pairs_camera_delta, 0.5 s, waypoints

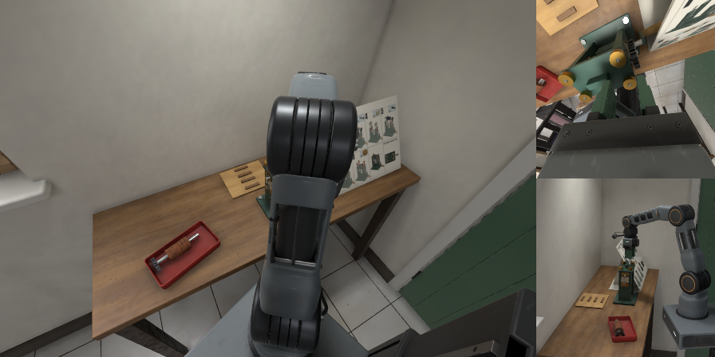R 103 -91 701, 0 70 72, 96 -20 19, 34. Base. Head -45 46. Camera 1443, 0 -70 -72

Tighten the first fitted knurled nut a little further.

position x=+5 y=+11 z=-4 rotation rx=-0.5 ry=-42.8 rz=-43.8 | base forward=+0 left=+0 turn_left=+0.0
